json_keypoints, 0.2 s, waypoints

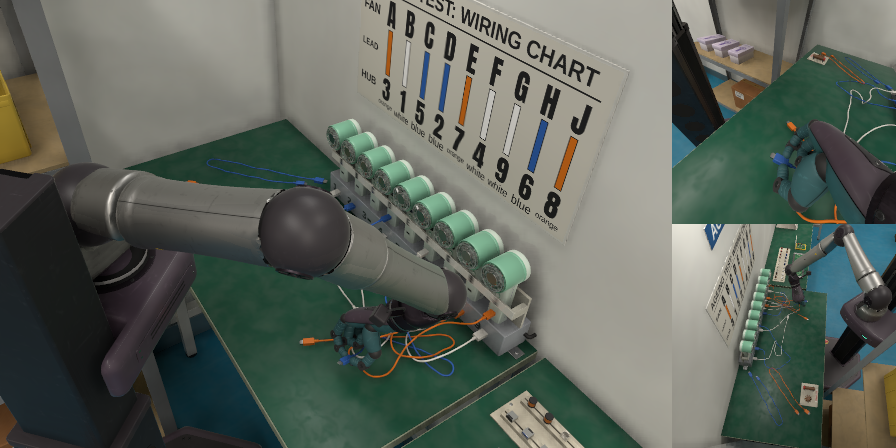R 143 -357 43, -39 18 -90, 57 82 -8, 1, tips 17 34 106, 18 57 107, 7 43 64, -10 41 58, -21 41 52. Base. Camera -459 -472 901, 73 17 -66, 24 -97 1
{"arm": {"points": [190.1, -378.6, 151.3, 137.1, -365.3, 43.9, 149.1, -348.1, 42.2], "thumb": [17.4, 34.4, 106.2], "index": [18.5, 57.4, 107.3], "middle": [6.6, 43.5, 64.0], "ring": [-10.1, 40.6, 57.7], "little": [-21.3, 40.6, 51.9]}, "base": [0.0, 0.0, 0.000]}

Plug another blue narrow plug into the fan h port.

{"arm": {"points": [198.0, -370.6, 155.6, 143.7, -371.1, 48.1, 149.5, -352.0, 47.0], "thumb": [18.5, 42.6, 102.1], "index": [19.7, 49.4, 103.2], "middle": [6.6, 44.5, 63.3], "ring": [-10.4, 40.8, 57.5], "little": [-20.9, 40.7, 51.7]}, "base": [-0.1, 0.1, 0.000]}
